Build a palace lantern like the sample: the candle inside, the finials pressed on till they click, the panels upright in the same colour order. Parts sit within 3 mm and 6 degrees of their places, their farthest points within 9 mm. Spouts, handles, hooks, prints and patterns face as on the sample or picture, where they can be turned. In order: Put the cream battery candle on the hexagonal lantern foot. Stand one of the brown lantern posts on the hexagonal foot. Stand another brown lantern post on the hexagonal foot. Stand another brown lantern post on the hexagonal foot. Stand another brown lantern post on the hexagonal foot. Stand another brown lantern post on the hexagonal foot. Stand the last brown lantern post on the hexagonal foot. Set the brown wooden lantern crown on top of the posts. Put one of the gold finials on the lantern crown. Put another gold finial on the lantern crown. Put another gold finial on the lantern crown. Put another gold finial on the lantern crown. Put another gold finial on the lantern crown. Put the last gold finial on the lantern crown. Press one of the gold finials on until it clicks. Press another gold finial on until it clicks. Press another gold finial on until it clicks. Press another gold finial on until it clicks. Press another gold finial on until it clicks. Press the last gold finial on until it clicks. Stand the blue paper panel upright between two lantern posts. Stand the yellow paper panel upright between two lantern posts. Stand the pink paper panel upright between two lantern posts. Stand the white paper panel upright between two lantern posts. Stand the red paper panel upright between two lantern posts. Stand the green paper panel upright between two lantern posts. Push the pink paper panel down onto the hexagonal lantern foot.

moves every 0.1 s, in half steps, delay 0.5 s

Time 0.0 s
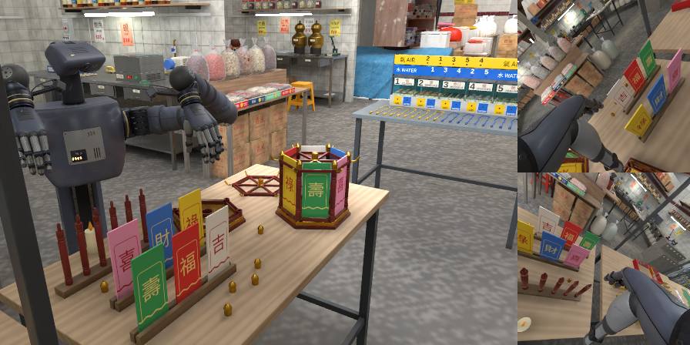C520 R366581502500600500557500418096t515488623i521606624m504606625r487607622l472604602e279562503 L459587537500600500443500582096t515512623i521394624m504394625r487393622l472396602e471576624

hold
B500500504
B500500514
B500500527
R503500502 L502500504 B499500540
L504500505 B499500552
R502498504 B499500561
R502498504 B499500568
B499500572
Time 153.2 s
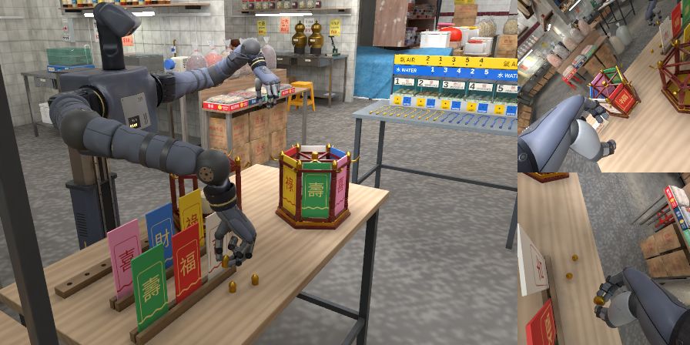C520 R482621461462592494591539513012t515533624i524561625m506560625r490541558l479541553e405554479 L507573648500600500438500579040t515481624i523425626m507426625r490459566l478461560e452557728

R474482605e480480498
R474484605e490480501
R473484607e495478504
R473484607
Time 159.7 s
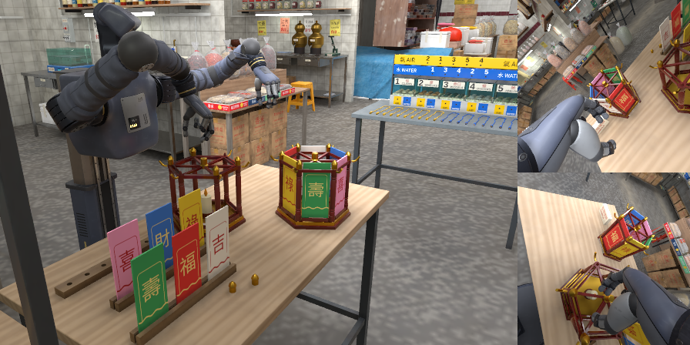C520 R449589591469595492595532505040t515519624i524574625m506574625r490540564l478540558e429516518 L507573649500600500438500579040t515481624i523425626m507426625r490459566l478461560e452558728

R531510398502512501500e450530448
R533508399502512501500e453528454
R533508399501512503500e456526461
R531508398501512503500
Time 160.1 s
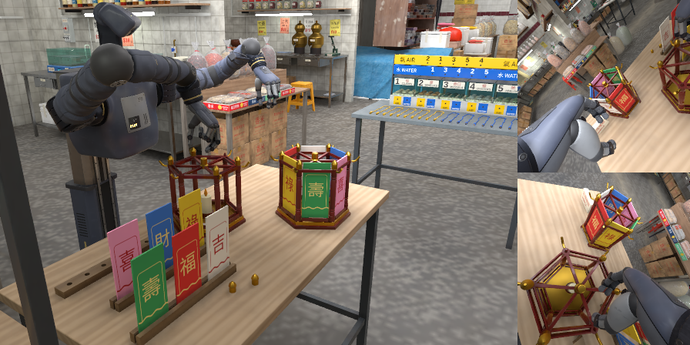C520 R456591569467594496594533497040t515519624i524574625m506574625r490540566l479539560e419522499 L507573648500600500438500579040t515481624i523425626m507426625r490459566l478461560e452557728

R530508400502512501500
R530508400500512500500
R531508398500514500500
R531508398502514501500e481514489
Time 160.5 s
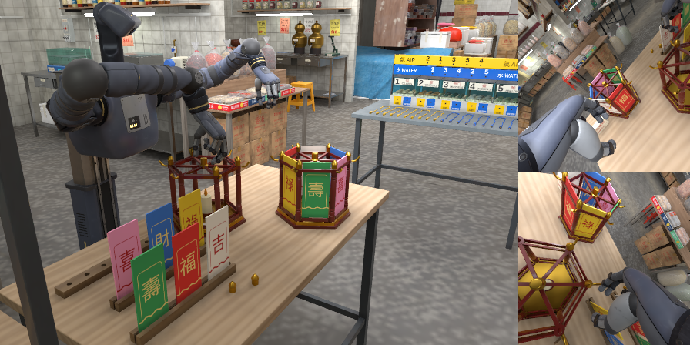C520 R463593546465594501593535489040t515519624i524574625m506574625r490540566l478539560e407529487 L507573648500600500438500579040t515481624i523425626m507426625r490459566l478461560e452557728

R531508398502512501500
R532508401502512501500
R532516401502512501500
R531526402500512500500
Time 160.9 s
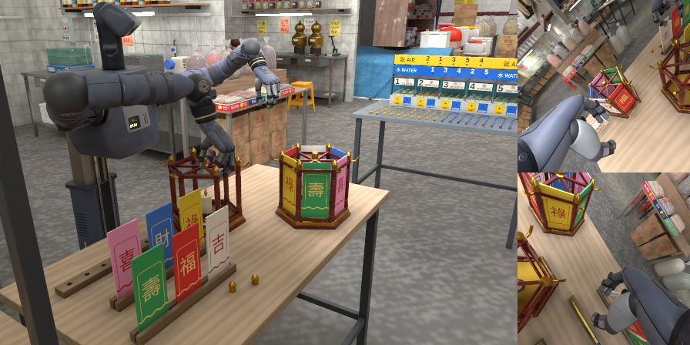C520 R470595524464593506591536481040t515519624i524574625m506574625r490540566l478539560e399535480 L507573648500600500438500579040t515481624i523425626m507426625r490459566l478461560e452557728

R527546414500510500500
R523566428500508500500e518526501
R516584449500506500500e518530501
R511596469e516540500
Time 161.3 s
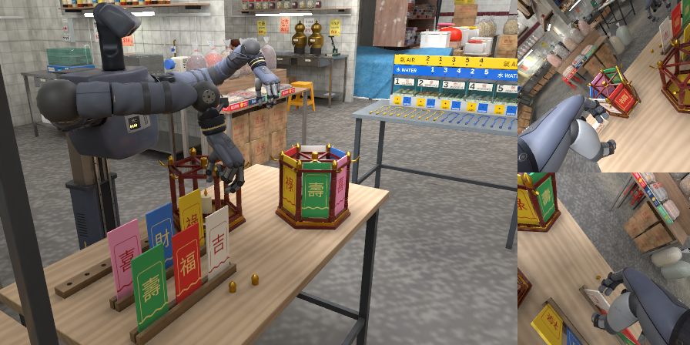C520 R477597502464592511588538472040t515519624i524574625m506574625r490540566l478539560e396539478 L507573648500600500438500579040t515481624i523425626m507426625r490459566l478461560e452558728

R505604487498502499500e512546500
R502604497e517540503
R499598502
R499588502
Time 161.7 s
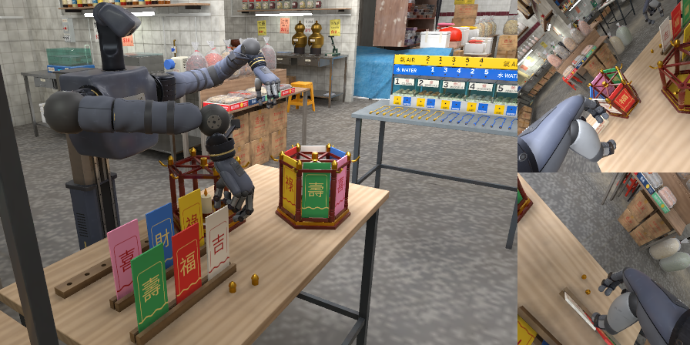C520 R483608484464592515586539467040t515519624i524574625m506574625r490540566l478539560e399545478 L507573648500600500438500579040t515481624i523425626m507426625r490459566l478461560e452557728

R499568502
R500546500
R500526500500500500500
R500514500
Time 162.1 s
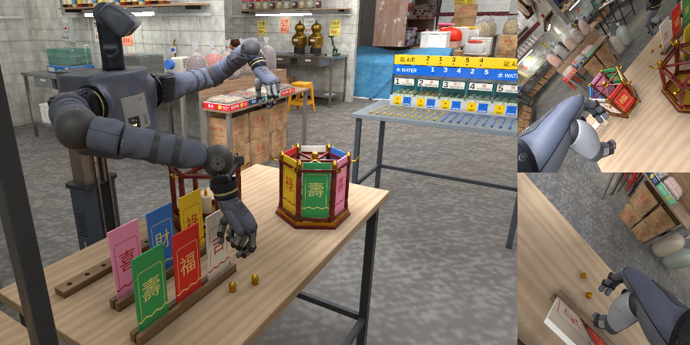C520 R484628481464592515585539466040t515519624i524574625m506574625r490540566l478539560e403554478 L507573648500600500438500579040t515481624i523425626m507426625r490459566l478461560e452557728

hold
R500500500
hold
hold
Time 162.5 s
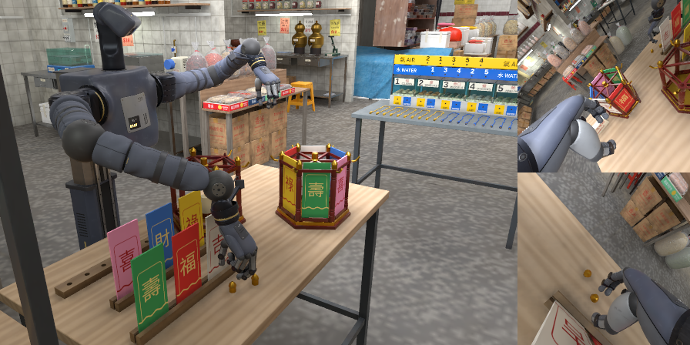C520 R484644481464592515585539465040t515519624i524574625m506574625r490540566l478539560e405561479 L507573648500600500438500579040t515481624i523425626m507426625r490459566l478461560e452557728

R501518498t500505500i500495500m500495500
R503534495
R502540497t500505500
R501536498t500504500r500500499l501500499
R498528499t500501500m500499500r501500500
R498516499t500503500i499498500m500498500r500500499e505502503
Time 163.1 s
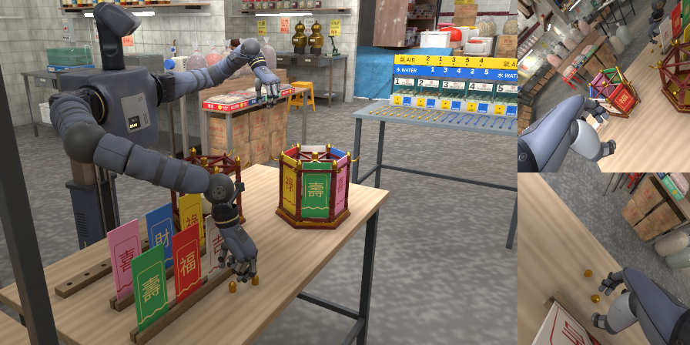C520 R484646481464592515585539465040t515519624i524574625m506574625r490540566l478539560e406562479 L507573648500600500438500579040t515481624i523425626m507426625r490459566l478461560e452557728

Rt500499500i499500500m500499500r500500501
hold
Ri500501500m500501500
R500500500
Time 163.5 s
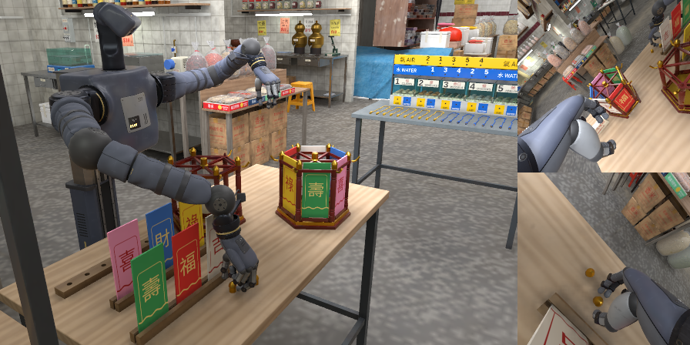C520 R485653481464592515585539466030t515525624i524569625m506569625r490540566l479539560e408566481 L507573648500600500438500579040t515481624i523425626m507426625r490459566l478461560e452557728

Rt500504500i501496500m500496500
Rt500505500m500495500
Rt500505500i500495500m500495500
Rt500505500i500495500m500495500
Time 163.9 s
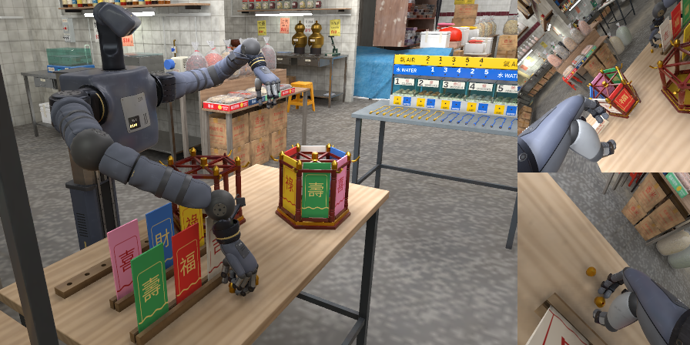C520 R484655481464592515585539465029t515525624i523569625m506569625r490540566l479539559e408567481 L507573648500600500438500579040t515481624i523425626m507426625r490459566l478461560e452557728

Rt500504500i500495500m500495500
Rt500504500i500495500m500495500
Rt500499500i500495500m500499500
hold
Rt500506498i499498499m500497498r500500499
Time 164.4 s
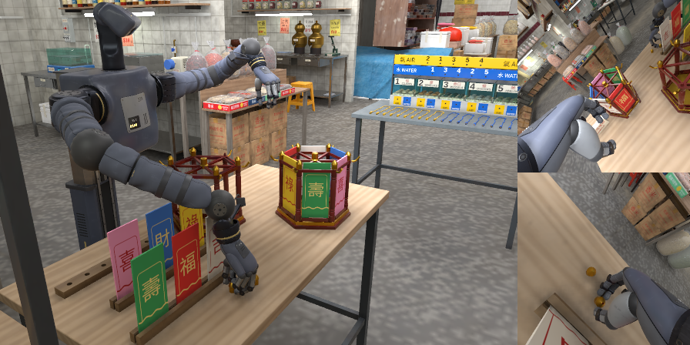C520 R484655481464592515585539465021t515529624i524565625m506564625r490540566l479539559e408567481 L507573648500600500438500579040t515481624i523425626m507426625r490459566l478461560e452557728

Rt501512497i499498499m500495498r500500497l500501498
R500496500t501510498i499499499m500497499l500500497
R500480500i499497499m500496499r500500497
R501462503t501508498m500495498r500500497l501500498
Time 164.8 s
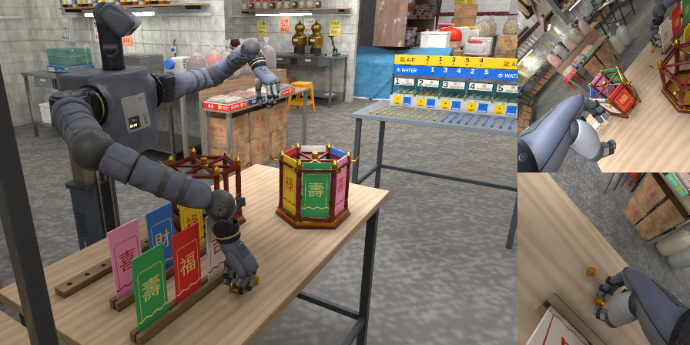C520 R484655481464592515585539465015t515531625i524560626m506561626r490540566l479539559e408567481 L507573648500600500438500579040t515481624i523425626m507426625r490459566l478461560e452557728

R512440516500502500500r500500497l501501498
R523426532500504500500r500500497l501501498
R536432558500508500500i500495499r500500497l500500498e525464512
R540446579500510500500i500495498l500500498e538466522 Le499498502
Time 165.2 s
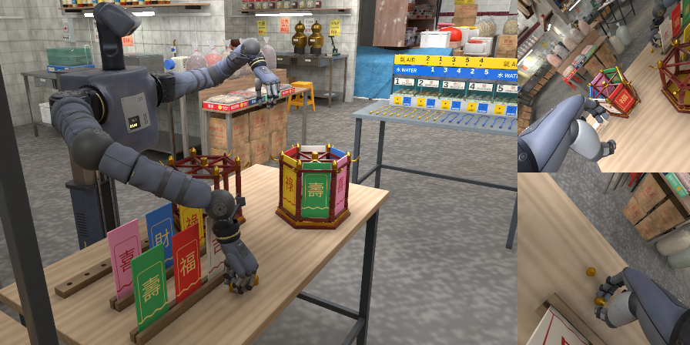C520 R484655481464592515585539465013t515532624i524560626m506560625r490540564l479539557e408567481 L507573648500600500438500579040t515481624i523425626m507426625r490459566l478461560e452557728

R530452591500512500500t501509497r500501497l500500498e534468522
R514450596500512500500m500494497l500501498e522464518
R499448597502512501500t501510497
R492450597502512501500t501511497m499493497r499501499l500501499
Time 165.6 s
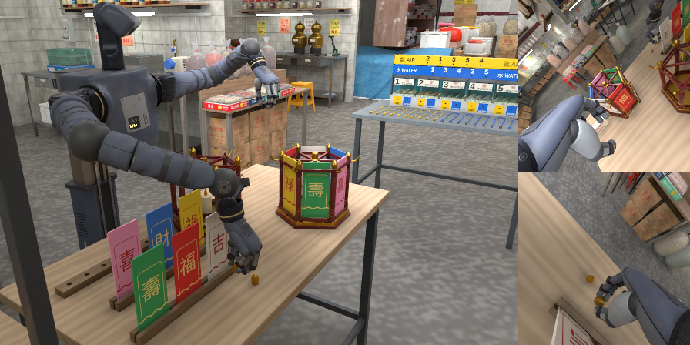C520 R488641486465592516585539463013t515532624i523560626m506560626r490540560l479540554e408561480 L507573648500600500438500579040t515481624i523425626m507426625r490459566l478461560e452557728

R489450598500510500500l500501499
R490450596500510500500r500501499e524460526
R491450599502512501500r500501499e527462529
R489450598501512503500e529466533
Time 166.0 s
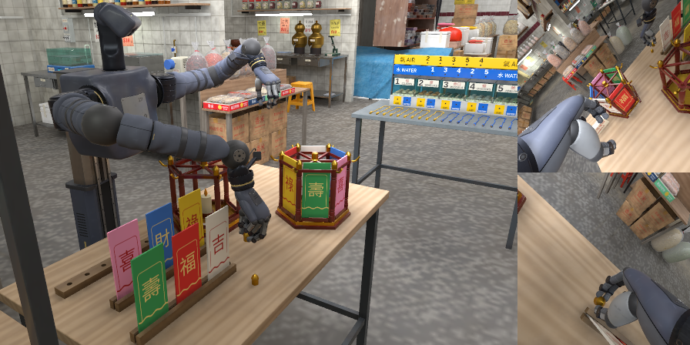C520 R493630506466592518581538456013t515532624i524559625m507560625r490541557l479540552e415553485 L507573648500600500438500579040t515481624i523425626m507426625r490459566l478461560e452558728

R490448596500512500500e530468536
R490450596500512500500e531466541
R489450598502510501500e533466547
R489450598502510501500e531466550
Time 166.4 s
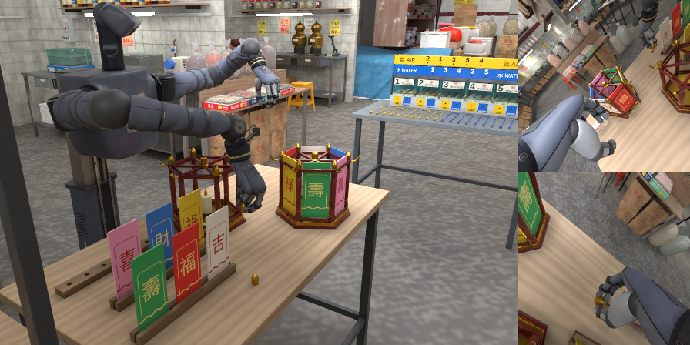C520 R491619528468592521577538449012t515532624i524559625m506560625r490542557l478541551e418545489 L507573648500600500438500579040t515481624i523425626m507426625r490459566l478461560e452558727

R490448596500512500500
R490450596500512500500
R489450598502510501500
R488450597502510501500
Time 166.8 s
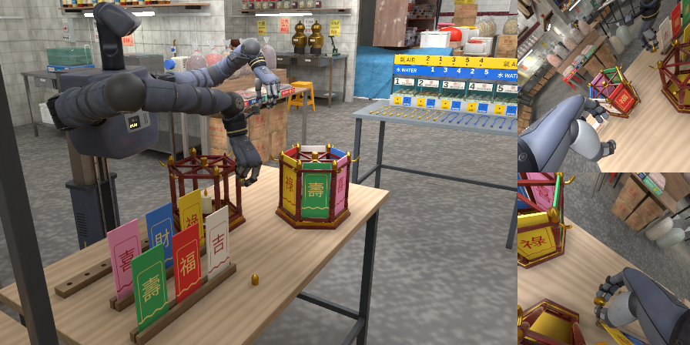C520 R488608549470592524572538442012t515532624i524559625m506560625r490542556l478541551e425538497 L507573648500600500438500579040t515481624i523425626m507426625r490459566l478461560e452557728

R484450595500512500500e521464572
R474450593500512500500e514462571
R456456588500512500500e507466560
R443470578502510501500e501470549
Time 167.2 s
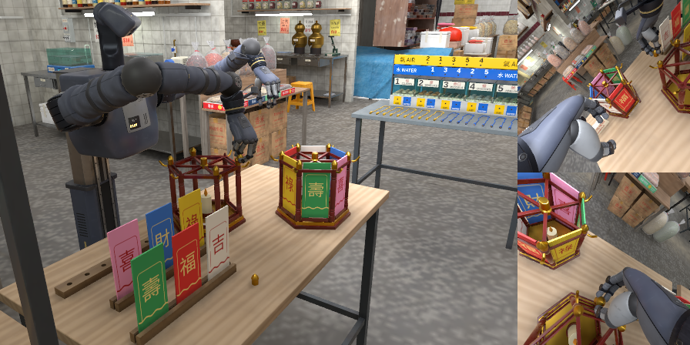C520 R486597571472592527567539436012t515532624i524559625m506560625r490542556l478541551e432531509 L507573648500600500438500579040t515481624i523425626m507426625r490459566l478461560e452557728

R449512556502508501500e509496533
R465554533500506500500e524538514
R483564513e531562499
R495550504e525560493
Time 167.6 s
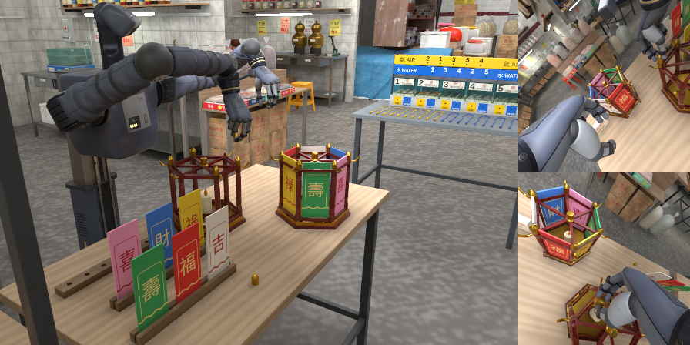C520 R481586592475592529561539431012t515532624i524559625m506560625r490542556l478541551e436523525 L507573648500600500438500579040t515481624i523425626m507426625r490459566l478461560e452557728

R500532500502500501500e516544493
R498518499e508530493
Re504514498
hold
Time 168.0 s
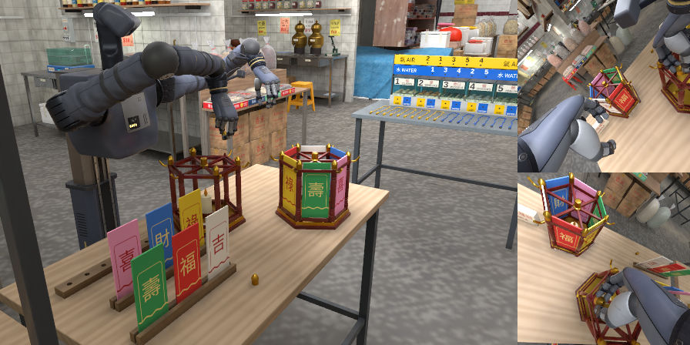C520 R471591603476592530557538427012t515532624i524559625m506560625r490542556l478541551e439523532 L507573649500600500438500579040t515481624i523425626m507426625r490459566l478461560e452557728

hold
hold
R500504500496500500500e504508505
R499508502493500500500e507514511
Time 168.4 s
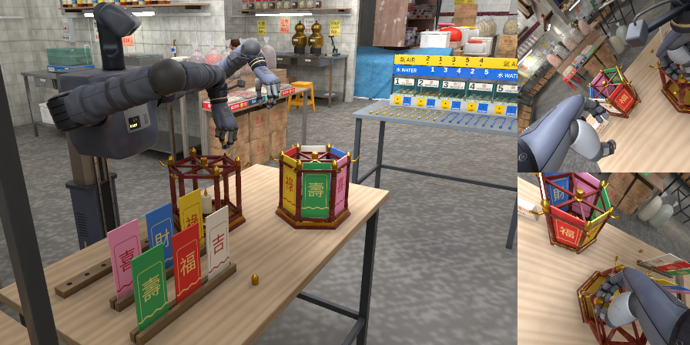C520 R471597603476592531557539427012t515532624i524559625m506560625r490542556l478541551e443533531 L507573648500600500438500579040t515481624i523425626m507426625r490459566l478461560e452557728

R498510503491500499500e509518512
R499510502491500499500t500510497i498495498r500501499e508514514
R499510502491500499500e506508513
R497510501494500499500e503502511
R498512499
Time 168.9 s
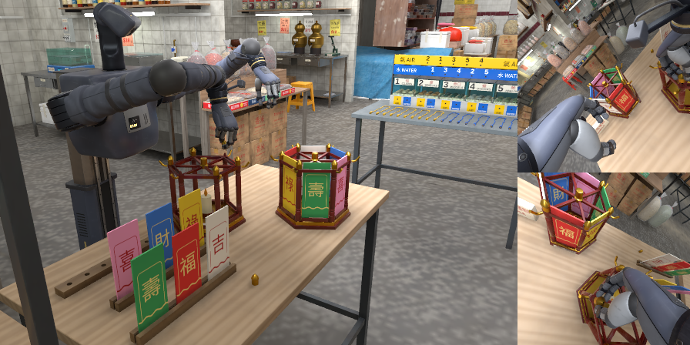C520 R471598603476592530557538427012t515532624i524559625m506560625r490542556l478541551e443534531 L507573648500600500438500579040t515481624i523425626m507426625r490459566l478461560e452558728

R500516500
R500516500
R500512500
R498506499
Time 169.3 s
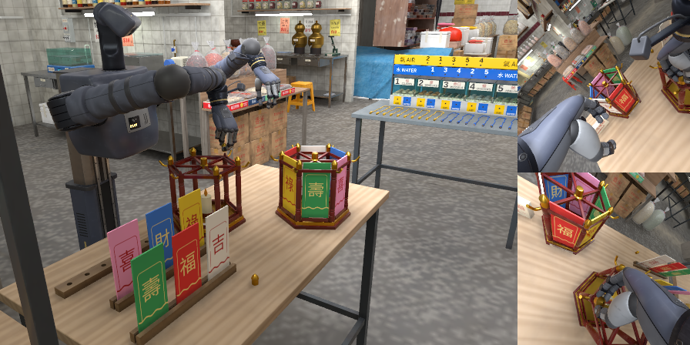C520 R471600603476594524557533425012t515532624i524559625m506560625r490543556l478541551e445537534 L507573648500600500438500579040t515481624i523425626m507426625r490459566l478461560e452557728

hold
hold
hold
R500500500 Lt504498500i501496500m500499500
